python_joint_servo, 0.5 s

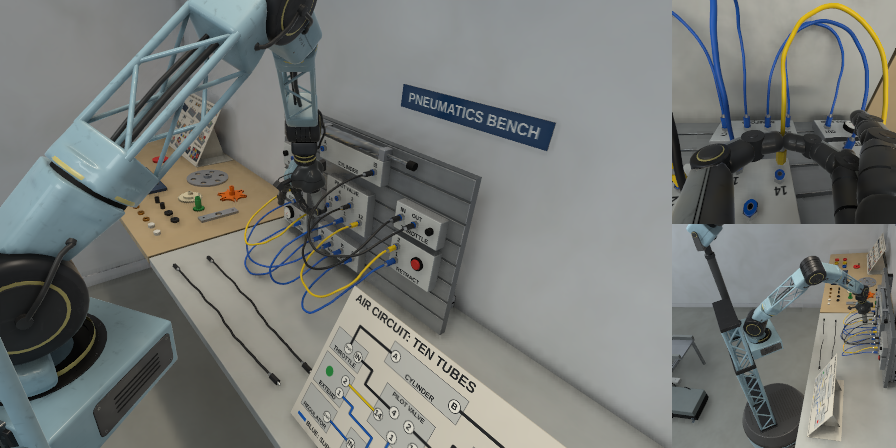R joints 30 46 32 98 -36 34 -38, 812 -83 203, 22 3 -98, 52 84 14, 0, tips 0 -12 159, 30 95 177, 0 7 162, -30 94 177. Torso joints 602. Base. Camera -202 -471 769, 84 25 -49, 31 -95 5
arm.servo_j([0.524, 0.795, 0.559, 1.704, -0.623, 0.587, -0.658])
arm.gripper.move(0.000)
arm.move_thumb(0.000, -0.012, 0.159)
arm.move_index(0.030, 0.095, 0.177)
arm.move_middle(0.000, 0.007, 0.162)
arm.move_ring(-0.030, 0.094, 0.177)
torso.move(0.602)
base.move(0.000, 0.000, 0.000)

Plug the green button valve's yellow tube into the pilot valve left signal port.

arm.servo_j([0.533, 0.801, 0.568, 1.677, -0.615, 0.610, -0.678])
arm.move_thumb(0.000, 0.006, 0.146)
arm.move_middle(0.000, -0.021, 0.140)
